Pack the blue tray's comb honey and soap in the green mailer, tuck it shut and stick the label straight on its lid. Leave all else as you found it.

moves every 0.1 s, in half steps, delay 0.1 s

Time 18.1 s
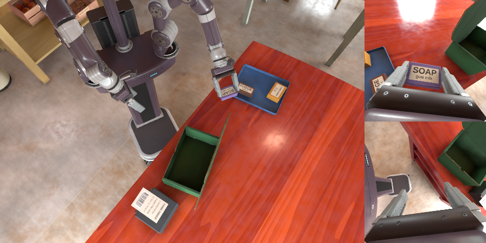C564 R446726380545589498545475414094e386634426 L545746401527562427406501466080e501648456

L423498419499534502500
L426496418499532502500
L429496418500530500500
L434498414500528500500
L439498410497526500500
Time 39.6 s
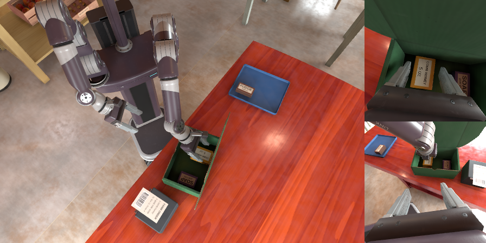C564 R448724354572568485487492401076e391636411 L518763336553582479463500407072e479675404

R504494438508524486500 L500474503
R503494422504520491493 L500476503
R503496408502518494500 L500476503
R502496400498514499493 L499474502
R503494398497512500500 L499474502
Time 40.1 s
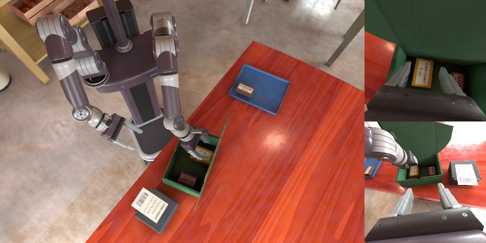C564 R449723332575562475467501406056e393640398 L518756336553582479463500407072e479671406

R503494398497510500500 L500476503
R502494400499510502500 L500478503
R502494400500508503500 L500480503
R503496398499506504500 L500484503
R502496397499506504497 L500488503
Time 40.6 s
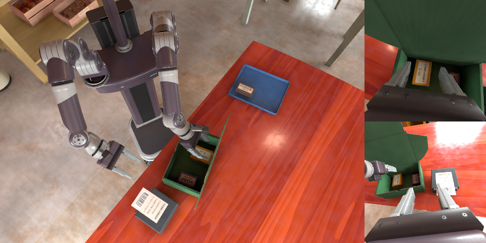C564 R450722303571563470460501408056e396648381 L518750336553582479463500407072e478668407

R501496404499506504500 L500490503
R502496417499506504500 L500490503
R502494440499506504500 L499490504
R502494464498504503500 L501490506
R501496486 L501492506
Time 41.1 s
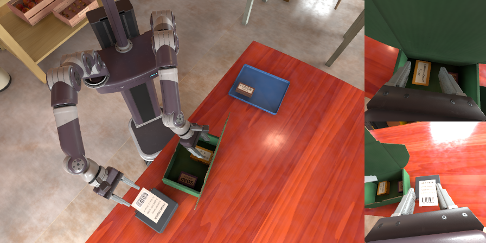C564 R450722281567566468456501410053e398661365 L518748336553582479463500407072e478667408

hold
hold
hold
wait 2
R502496504
R502494507
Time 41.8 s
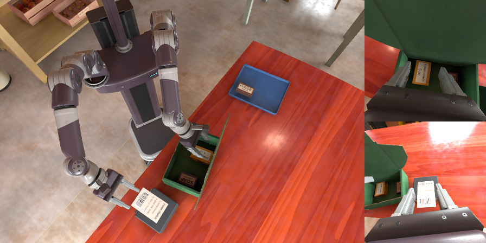C564 R450722279567566467456500410053e398663364 L518748336553582479464500407072e478667408

hold
hold
hold
hold
B500495505
B500487513
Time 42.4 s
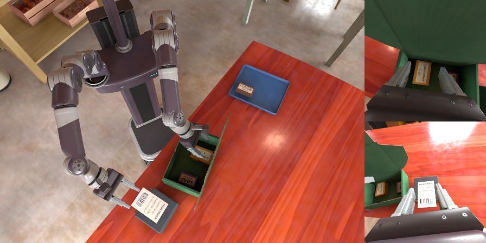C564 R451721280567566467456500410053e398662364 L518748336553582479464500407072e478667408

B499479521
B499471529
B500463538
B500456545
B500450550
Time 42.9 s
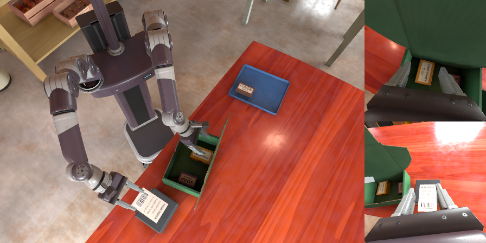C564 R456721278570566473464499407053e396662356 L518747340555582484472500404072e471667408

B500445555
R497498500 B501441560
B501439563
B501437564
B501436565
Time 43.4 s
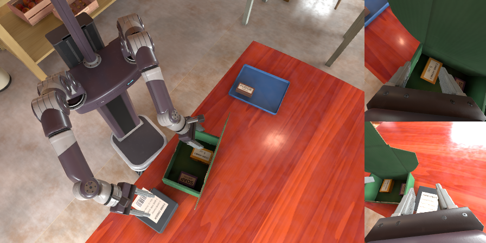C564 R468721274574566489485500401053e392662338 L514747348557582497494500400072e455667404

B501437564
B501440562
B501443559
B501447554
B500452548
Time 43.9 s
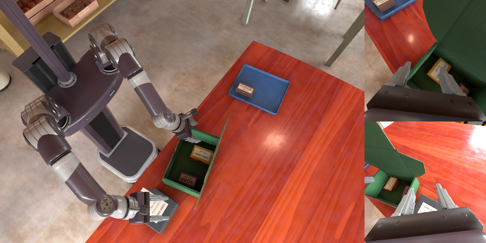C564 R482721272575566507510500400053e393663316 L509747355556582511518500402072e438667396

B500459542
B500466535
B499474527
B499482519
B500490510
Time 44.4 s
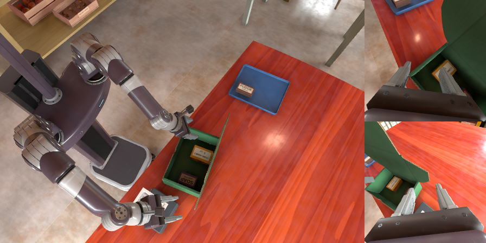C564 R491721273573566518525500403053e397662304 L505748359554582519533500406072e428667389

hold
hold
hold
hold
hold
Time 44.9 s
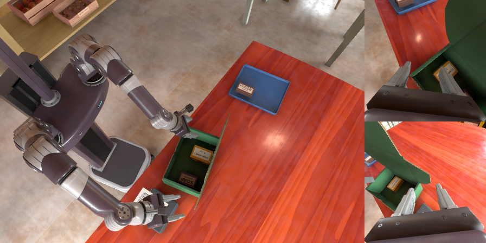C564 R492721274572566519526500404053e397662302 L505748360553582520535500406072e427667388

hold
hold
hold
hold
hold
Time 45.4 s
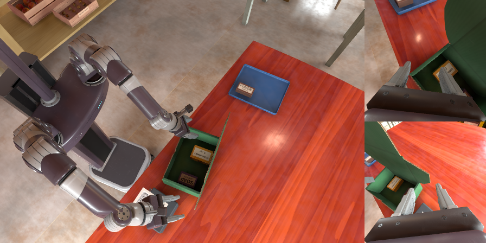C564 R492721273572566519526500404053e397662302 L505748360553582520535500406072e427667388

L502496504500504497500
L508492506499510494497
L514486511502518491500
L522480514502524487497
L527478515501528486500
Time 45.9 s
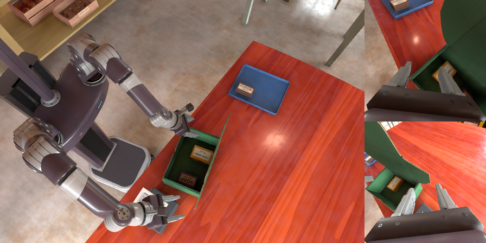C564 R492721273572566519526500404053e397662302 L507746361558580516527500404069e427665390

L529476514500532483500
L529476514500532483500
L528476513500532483497
L527476515499532484496
L525476513500532487497
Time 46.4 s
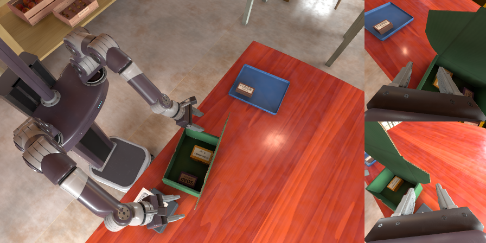C564 R492721273572566520526500404053e397662302 L515740364571570497497499400063e425662398

L526476512501534488500
L526476512500534490497
L526476512498534493500
L525478513496536495497
L525478513498536496500
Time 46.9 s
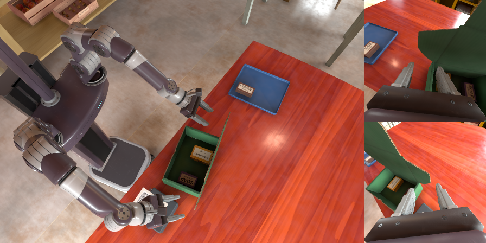C564 R492721273572566519526500404053e397662302 L523734367573563473466500406057e426661407

L525474513500536497500
L522476514500536500500
L520478513500536500500
L520480513502536501500
L519478514503534502500
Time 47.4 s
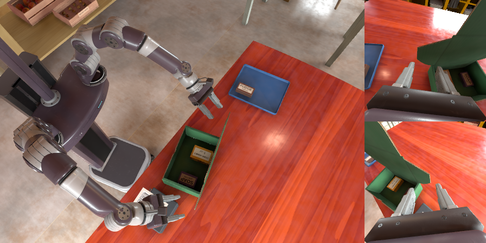C564 R492721273572566519526500404053e397662302 L530729370560562450435500424054e436659414

L518480513505532504500
L515482513503530502500
L510488510502522501500
L505490506502514501500
hold
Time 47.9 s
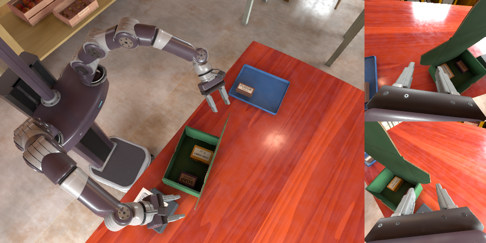C564 R492721274572566519526500404053e397662302 L535725373541566437416500445054e445665418

L499496502500502500500
hold
hold
R508506506 L499504494
R520514510 L504512488
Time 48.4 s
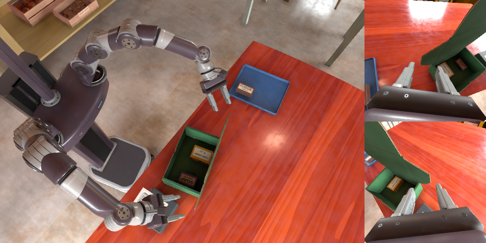C564 R492721274572566519526500404053e397662302 L535724374539567437415500448054e446666419

R532522511 L506516485
R540530513500498500500 L509520482
R542534514 L508520479
R535532513 L508524476
R524526508 L509526477
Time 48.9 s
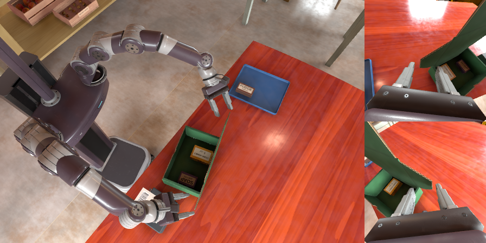C564 R502728276572567520527500404053e404671301 L538729369539567437415500448054e449671416

R512518504498500499475 L507526480498500499489
R494508505 L495516494
R477502511500500500473 L481504509500500500473
R469498515 L470496513
R471498523501500498494 L464496505500500500493
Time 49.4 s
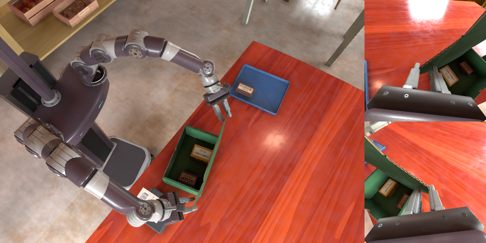C564 R504733277572567520527499404022e406673302 L539735366539567437415500448023e451674415

R475498524 L464498501
R478498526500498500497 L465500497500502500497
R480498527 L466498495
R481500529 L466500492
R485500527 L469500492
